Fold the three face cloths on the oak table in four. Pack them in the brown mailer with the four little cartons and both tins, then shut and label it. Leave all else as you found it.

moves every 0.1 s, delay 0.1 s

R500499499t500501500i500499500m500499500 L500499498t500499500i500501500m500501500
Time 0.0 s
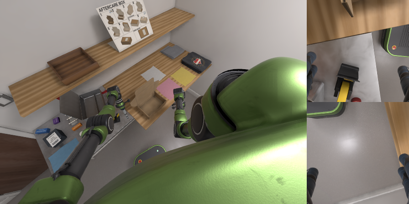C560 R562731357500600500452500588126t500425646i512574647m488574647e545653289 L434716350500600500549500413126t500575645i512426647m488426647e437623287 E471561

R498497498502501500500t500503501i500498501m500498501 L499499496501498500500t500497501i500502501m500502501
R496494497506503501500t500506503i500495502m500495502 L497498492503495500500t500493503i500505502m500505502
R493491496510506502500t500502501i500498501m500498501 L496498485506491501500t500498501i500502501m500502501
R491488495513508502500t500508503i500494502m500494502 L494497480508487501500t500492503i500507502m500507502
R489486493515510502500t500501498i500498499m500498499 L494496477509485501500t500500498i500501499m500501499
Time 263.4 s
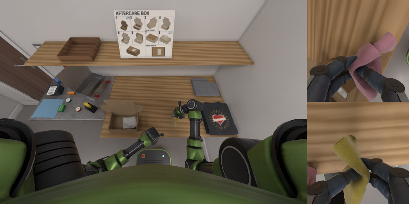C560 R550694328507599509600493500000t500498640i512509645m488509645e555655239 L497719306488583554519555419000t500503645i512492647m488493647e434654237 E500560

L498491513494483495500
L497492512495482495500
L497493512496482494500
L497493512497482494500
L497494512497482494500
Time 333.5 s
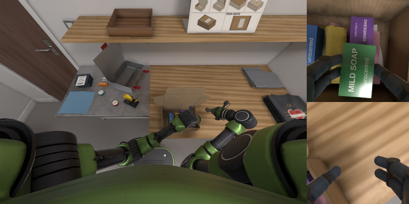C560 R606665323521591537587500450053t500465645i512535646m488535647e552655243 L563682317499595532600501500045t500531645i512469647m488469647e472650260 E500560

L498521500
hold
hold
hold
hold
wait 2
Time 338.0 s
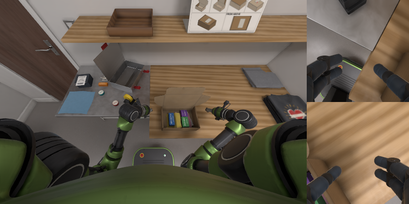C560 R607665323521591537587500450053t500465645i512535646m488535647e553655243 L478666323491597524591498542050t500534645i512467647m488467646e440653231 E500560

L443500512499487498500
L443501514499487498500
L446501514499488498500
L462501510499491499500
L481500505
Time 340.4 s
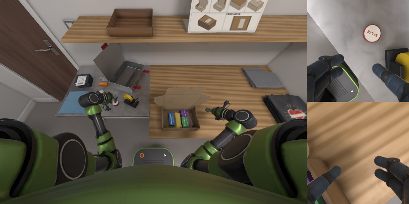C560 R607665323521590537587500450053t500465645i512535646m488535647e553655243 L419668345492599515560493580046t500532645i512469647m488469647e442655254 E500560

L457503530500487497500
L456503533500486497500t500499500i500501500m500501500
L456503536501486497500i500501500
L456503540501486496500i500501500
L457504543501486496500i500499500
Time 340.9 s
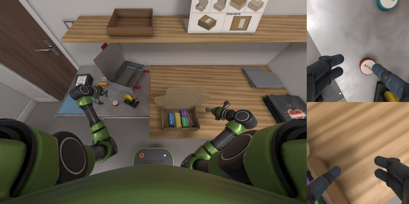C560 R607665323521590537587500450053t500465645i512535646m488535647e553655243 L402670358494599512544491589045t500531645i512470647m488469646e435652266 E500560

L458504546501486496500i500500499
L462505547502486497500i500500499
L467506548502486497500i500501500
L473507549502486496500
L478508549502486496500i500500501
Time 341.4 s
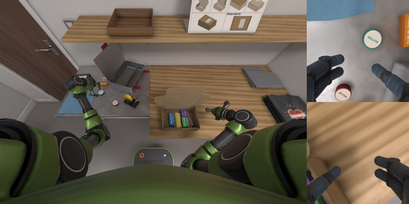C560 R607665323521590537587500450053t500465645i512535646m488535647e553655243 L383673380499599513521488597044t500531645i512470646m488470646e422642286 E500560

L486510549501488497500
L493513548501490498500
L497519549501492500500
L500523547501493500500
L501523541501495501500
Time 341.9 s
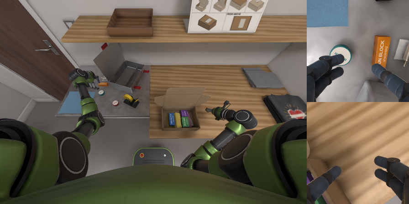C560 R607665322521590537587500450053t500465645i512535646m488535647e553655243 L378678399501599513505487599044t500531645i512470647m488470646e417633299 E500560

L501519531501496501500
L502512518
hold
hold
hold
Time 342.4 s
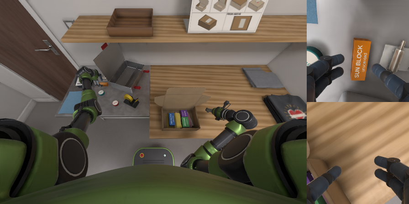C560 R607665322521590537587500450053t500465645i512535646m488535647e553655242 L378686412500599513500487599044t500531645i512470647m488470646e415623309 E500560

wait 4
L501498499
hold
hold
hold
L501508503499500500500i500501500
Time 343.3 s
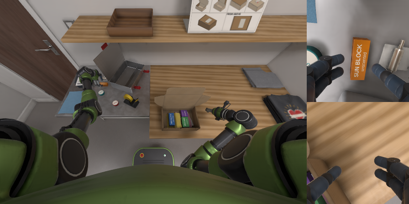C560 R607665322521590537587500450053t500465645i512535646m488535647e553655242 L378686412500599514500486599044t500531645i512470647m488470646e415623309 E500560

L500516507t500496499i500504499m500503499
L500519507499500500500t500498500i500502500m500502500
L500516504t500496500i500503500m500503500
L501510501t500500501i500500501m500501500
Li500499500
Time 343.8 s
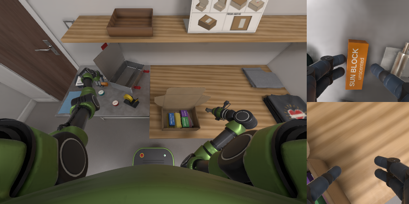C560 R607665322521590537587500450053t500465645i512535646m488535647e553655242 L378693414500599512500488599038t500528645i512473647m488472646e413616314 E500560

L501499498500500500500i500499500
Lt500496500i500505500m500503501
Lt500494500m500504501
L500499499i500506500
Lt500494500i500506500m500506500
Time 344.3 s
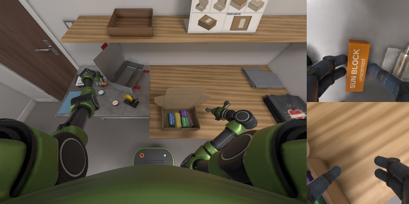C560 R607665322521590537587500450053t500465645i512535646m488535647e553655242 L378693414500599512500488599032t500525646i512476647m488475647e413616315 E500560

Lt500494500i500506500m500506500
Lt500499500i500501500m500506500
Lt500496499i500503499m500503499
Lt500492497i500506498m500505498
Lt500487495i500509497m500508497
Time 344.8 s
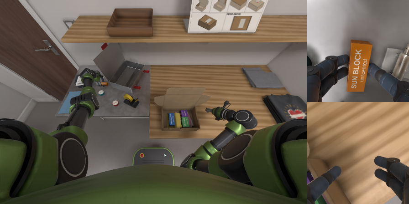C560 R607665322521590537587500450053t500465645i512535646m488535647e553655242 L378693415500599512500488599027t500522646i512479647m488478647e413616315 E500560

Li500509497
Li500510497m500509497
Lm500510497
Li500511497
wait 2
L501487496501500500500
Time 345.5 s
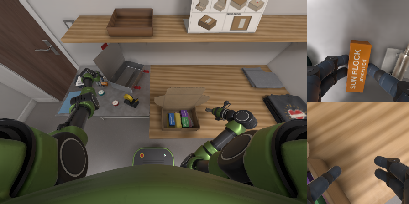C560 R607665322521590537587500450053t500465645i512535646m488535647e553655242 L378693415500599512500488599025t500521645i512479647m488478647e413616315 E500560

L500475491
L500465481502502500500
L501462470501504501500
L503465458501506501500
L505470449500507501500
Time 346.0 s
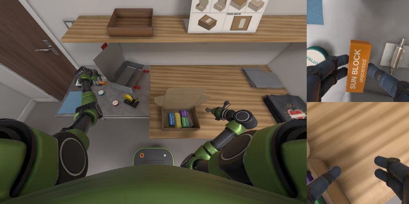C560 R607665322521590537587500450053t500465645i512535646m488535647e553655242 L378680406500599514504486599025t500521645i512479647m488478647e417629303 E500560

L507477445500509501500
L510483446499511502500
L514487447499513502500
L520489448499514502500
L526491448499515502500
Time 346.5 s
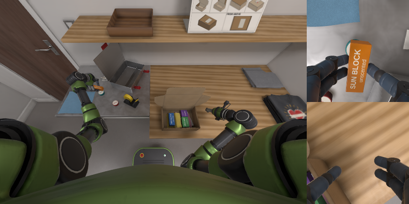C560 R607665322521590537587500450053t500465645i512535646m488535647e553655243 L382673385499599515518486597025t500521645i512479647m488478647e421641289 E500560

L532492449499515503500
L536493450499515503500
L539494451499515502500
L542494454499515502500
L544495456499515502500
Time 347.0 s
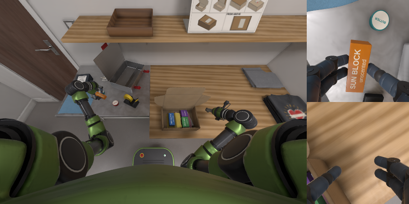C560 R607665323521590537587500450053t500465645i512535646m488535647e553655243 L396670364498599515540488591025t500521645i512479647m488478647e430650273 E500560

L544496460500515502500
L543497463500515502500
L544497467500514501500
L545497469499513501500
L546497470499513500500
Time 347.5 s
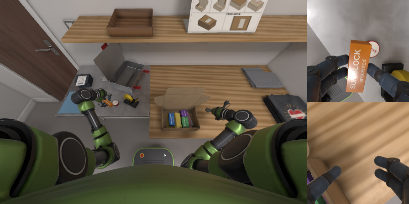C560 R607665323521590537587500450053t500465645i512535646m488535647e553655243 L415668347497599515559489580025t500521645i512479647m488478647e440654258 E500560

L547497470500513500500
L549497471500513500500
L548497473500512500500
L534498481500508500500
L517499490
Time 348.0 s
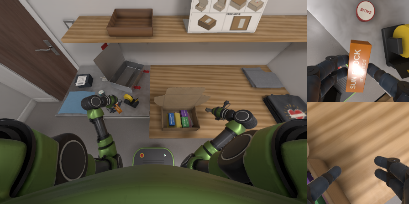C560 R606665323521590537587500450053t500465645i512535646m488535647e552655243 L437667335499599516574490567025t500521645i512479647m488478647e447655242 E500560

hold
hold
L500499499
L503499497500501500500t500490497i500511496
L519498490500505500500
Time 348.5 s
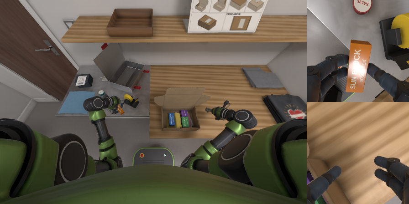C560 R607665323521591537587500450053t500465645i512535646m488535647e553655243 L438667334499599516574490566025t500521645i512479647m488478647e447655241 E500560

L537498483500509500500
L550498478500511500500
L555498477500512501500
L556498479501512500500
L556498482501513500500
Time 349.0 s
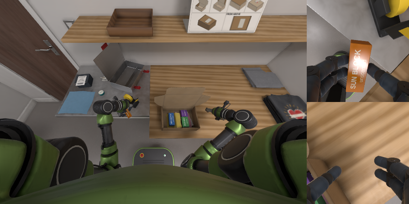C560 R606665323521591537587500450053t500465645i512535646m488535647e552655243 L456666327500599516583491556025t500521645i512479647m488478647e447654234 E500560

L556498484501513500500
L557498487500513500500
L557499491500512500500
L556499494499512499500
L556500496499512499500
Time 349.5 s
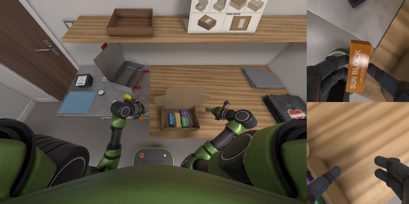C560 R607665323521591537587500450053t500465645i512535646m488535647e553655243 L481666321502599516592492539025t500521645i512479647m488478647e442654232 E500560

L557500496498511498500
L558500497498511498500
L558500498498511498500
L558500498498511499500
L558501499498511499500
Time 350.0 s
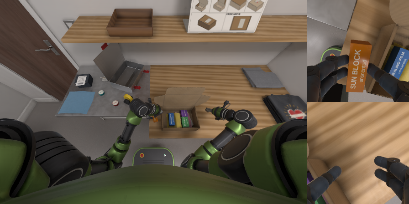C560 R606665323521591537587500450053t500465645i512535646m488535647e552655243 L506666320505599513597492523025t500521645i512479647m488478647e444655244 E500560

L558501499498511499500
L557502499497511498500
L557503499497510498500
L556505500497509498500
L557511503497508499500
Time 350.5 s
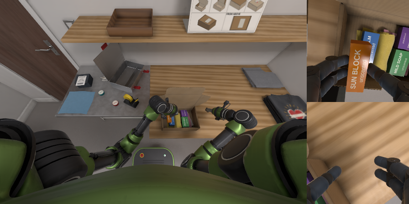C560 R606665323521591537587500450053t500465645i512535646m488535647e552655243 L533668319508599507599492506025t500521645i512479647m488478647e458653259 E500560

L554519505497506499500
L541531505498505499500
L525540504
L510540502
L502533500
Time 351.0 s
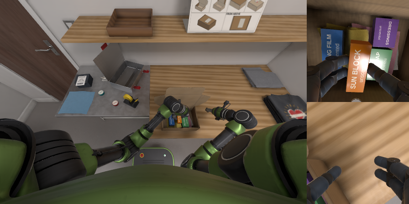C560 R606666323521591537587500450053t500465645i512535646m488535647e552655243 L549679321508600504600492500025t500521645i512479647m488478647e465651264 E500560

L499521499500500499500
hold
hold
hold
hold
hold
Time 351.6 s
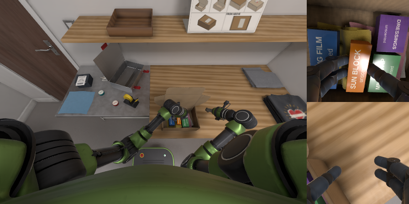C560 R606665323521591537587500450053t500465645i512535646m488535647e552655243 L550687321509600503600491500025t500521645i512479647m488478647e464651263 E500560

hold
L498499499
L497499499
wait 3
L500499500t500493498i500508497m500508497
Lt500498499i500503499m500503499
